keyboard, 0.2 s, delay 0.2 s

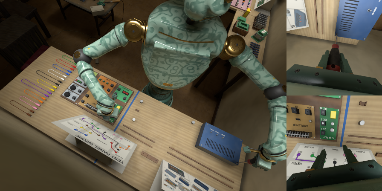R -115 903 289, 0 100 0, 99 -1 -15, 54. L 673 804 42, 27 95 -18, 52 1 85, 33. Base. Camera 1034, 9 89 44, 100 -10 0

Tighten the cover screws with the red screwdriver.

L> a1 e8 x10
